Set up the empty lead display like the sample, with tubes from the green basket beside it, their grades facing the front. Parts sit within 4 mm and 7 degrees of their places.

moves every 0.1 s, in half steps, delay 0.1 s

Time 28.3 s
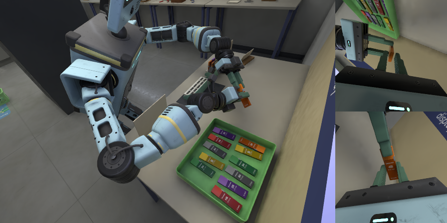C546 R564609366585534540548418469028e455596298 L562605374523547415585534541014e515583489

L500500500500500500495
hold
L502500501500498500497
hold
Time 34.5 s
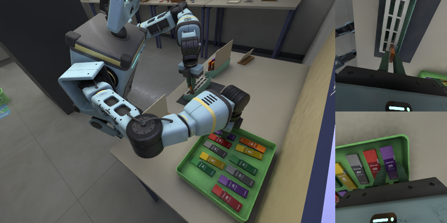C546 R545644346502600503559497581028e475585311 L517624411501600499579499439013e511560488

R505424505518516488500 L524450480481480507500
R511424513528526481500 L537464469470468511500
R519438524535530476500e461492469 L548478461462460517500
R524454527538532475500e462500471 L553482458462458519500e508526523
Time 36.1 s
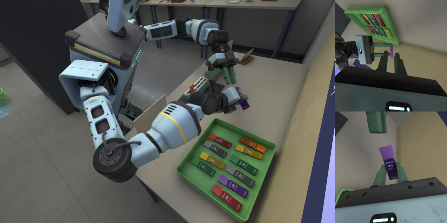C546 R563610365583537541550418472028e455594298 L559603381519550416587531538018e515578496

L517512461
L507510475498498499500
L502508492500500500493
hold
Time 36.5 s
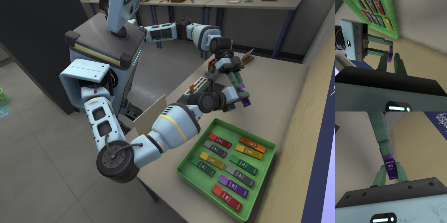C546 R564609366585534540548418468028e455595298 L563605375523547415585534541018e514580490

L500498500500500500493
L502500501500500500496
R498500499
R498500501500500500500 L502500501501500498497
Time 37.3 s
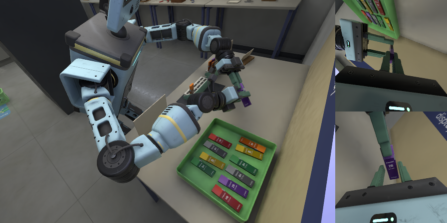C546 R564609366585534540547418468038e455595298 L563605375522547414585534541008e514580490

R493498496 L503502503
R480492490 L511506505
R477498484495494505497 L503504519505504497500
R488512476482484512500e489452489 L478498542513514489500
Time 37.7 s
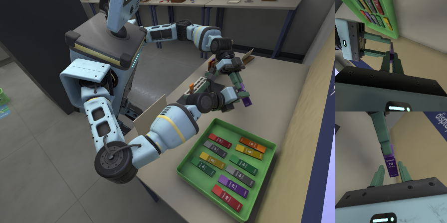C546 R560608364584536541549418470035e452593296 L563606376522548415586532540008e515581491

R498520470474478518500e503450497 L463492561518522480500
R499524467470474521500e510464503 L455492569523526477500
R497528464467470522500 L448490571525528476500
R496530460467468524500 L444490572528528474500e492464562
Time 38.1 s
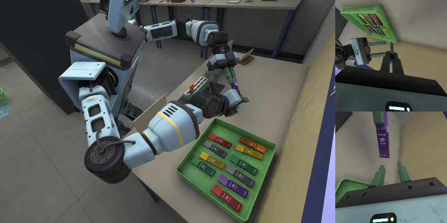C546 R560613357572553544562422494035e453585296 L556604389516556419594515530008e514576504

R496530460465466524500e529488514 L443492576528530474500e489458563
R497528458465466524500 L440492579528532474500
R497522456463468523500 L438486577528532474500
R496534453462468525500 L436496576530530475500
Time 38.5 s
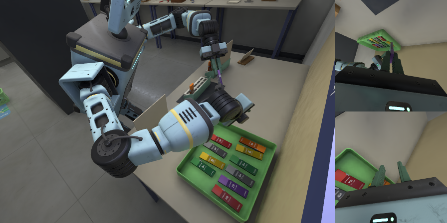C546 R560619348550576542572436529035e461582300 L543602405512569429599492509008e511568518

R496528451462468525500 L437492574530530473500
R496528451464468526500 L434492576530532473500e474464549
R496526451465468524500 L433494573528532474500e471460548
R497526449463468523500 L439504565528530474500
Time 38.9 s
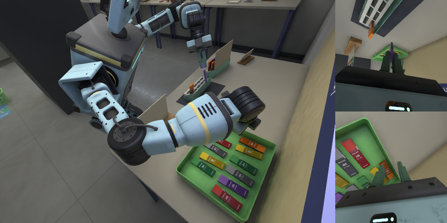C546 R559625338526592529570462560035e471579307 L529600421513581442595473483008e505560528

R497528448462468525500 L447520552527530476500
R499522450465470524500 L465536524524526480500
R499520456468474520500 L486552498519518484500
R499512471480482513500 L496558484514514487500
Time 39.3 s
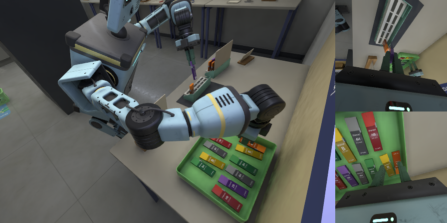C546 R558630327504600506558492581035e480577317 L519605429517588455583463459008e504558529

L498554483511514489500
R501500498 L499534489
R500500500498500499500 L499512496502502499500
hold
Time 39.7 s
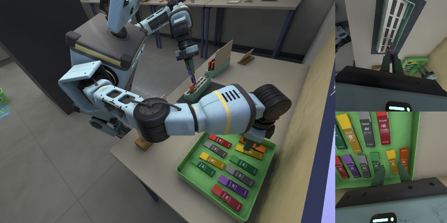C546 R558631324500600500553500585035e481577318 L519615426519590460578461450008e506560525

L500500500500500500500
L500500500
hold
hold
R510528494500502500493
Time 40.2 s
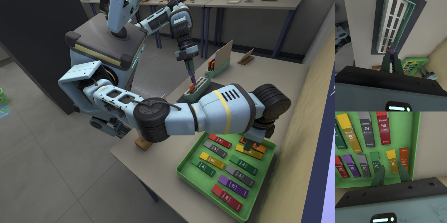C546 R558631324500600500553500585033e481577318 L519615426519590460578461450008e506560525

R520554489
R519560491500500500493
R512546493
R505530497500500500493
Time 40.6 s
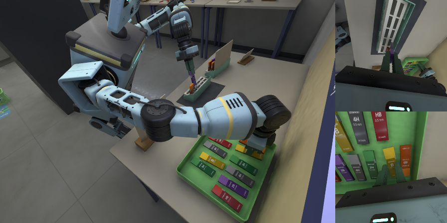C546 R562642322500600500554500584016e485583322 L519615426519590460578461450008e506560525

R502514499
R500512500500500500495
hold
R497512497500500500497
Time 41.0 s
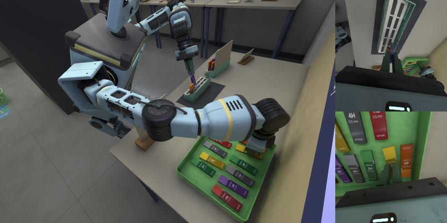C546 R562642322501600500554500584009e485583322 L519615426519590460578461450008e506560525

R495512495
R494512492501500502497
R492512490
R494508492
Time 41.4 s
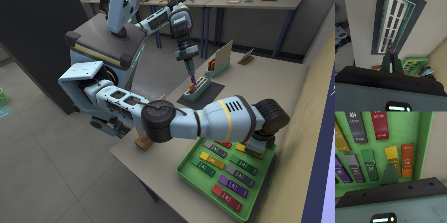C546 R561642322501600500554499584000e484583321 L519615426519590460578461450008e506560525

R496498493499502502535
R499474496
R502448499500500500500
R506440502
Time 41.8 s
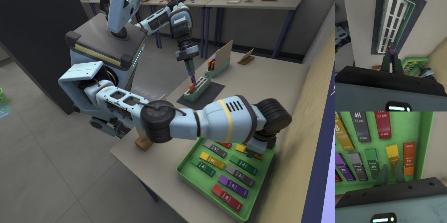C546 R561637320500600500554500584033e484581321 L519615426519590460578461450008e506560525

R506454502
R506476500
R502494499
hold
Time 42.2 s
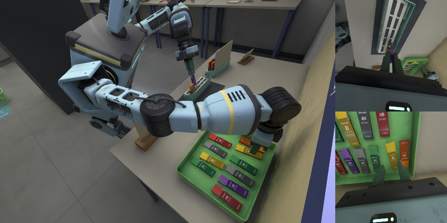C546 R562631321500600500554500584035e485578323 L519615426519590460578461450008e506560525

hold
hold
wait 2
R498526506500500500493
R497550512
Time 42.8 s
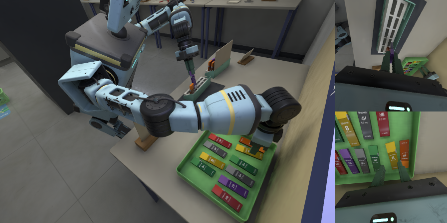C546 R562632321500600500554500584033e485579323 L519615426519590460578461450008e506560525

R497556510
R498544506500500500493
R499530502
R500516500500500500493
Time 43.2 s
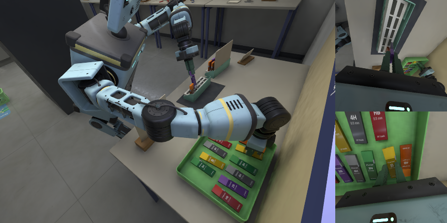C546 R562642323500600500554500584021e485583322 L519615426519590460578461450008e506560525

hold
R498508499500500500495
R497508497
R495508495499500502497
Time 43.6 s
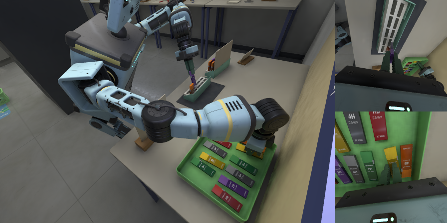C546 R561642322501600500554500584003e484583322 L519615426519590460578461450008e506560525

R494506492
R494506490499500502497
R494502492
R497492495499500502535
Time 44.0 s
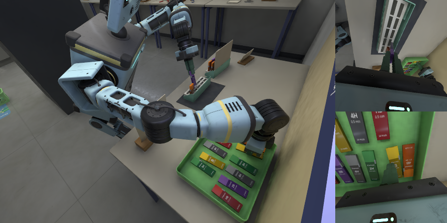C546 R560642321500600500554500584000e483583321 L519615426519590460578461450008e506560525

R501468498 L500500500
R504444501
R506442502
R508456500
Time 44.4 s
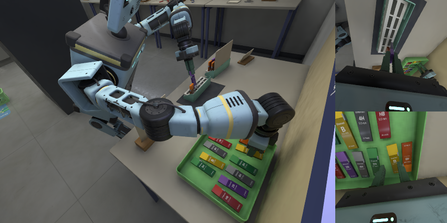C546 R561632321500600500554500584035e484579322 L519615426519590460578461450008e506560525

R506476500
hold
hold
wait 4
R476506519 L502510501e500500500
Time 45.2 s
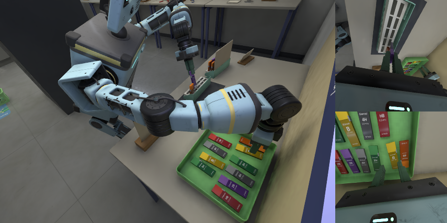C546 R562630321500600500554501584035e485578323 L519615426519590460578461450008e506560525

R454514540 L502520501e501500498
R448524540e458500449 L500520500e502504501
R458534532 L499516502
R478544519502500501500 L498508506
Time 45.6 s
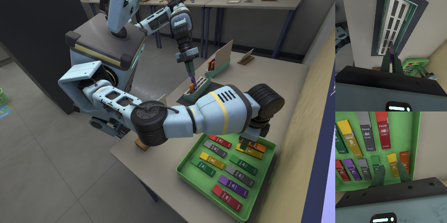C546 R553635329500600499554501584035e477578314 L519618426519590460578461450008e507561525

R494548509 L501500504501500502500
R499530502 L505498495514502508500
R500510500 L510500484527506514500
L513504474533506517500
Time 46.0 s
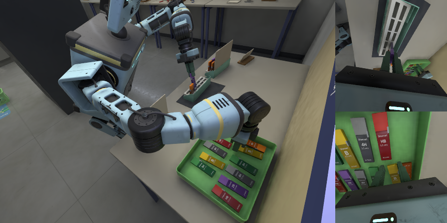C546 R552641330500600500554500584035e477581313 L520619425513594469579471445008e508560519

L511512474535504516500
L509522475536504512500
R500500500 L506528479533502509500
L504526486523500506500
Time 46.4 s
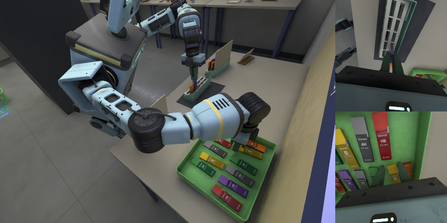C546 R552641330500600500554500584035e477581313 L522622421503600491579492439008e511559499

L502522492514500502500
hold
L500504500
hold
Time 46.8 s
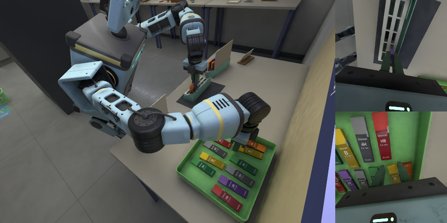C546 R552641330500600500554500584035e477581313 L522626419501600500579499439008e511560494

hold
R499502502
R498504501
R498506501
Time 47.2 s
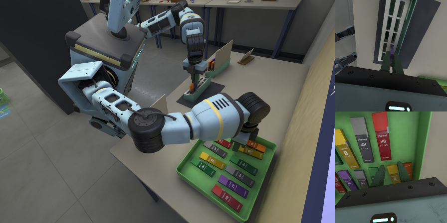C546 R552642330500600500554500584035e477581313 L522626419501600500579499439008e511560494

R500510500
R500510500
R500508500
hold
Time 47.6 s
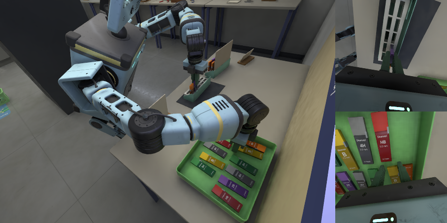C546 R551644330500600500554500584035e477582313 L522626419501600500579499439008e511560495

hold
R501500502501502498493
hold
R500500500500500500493
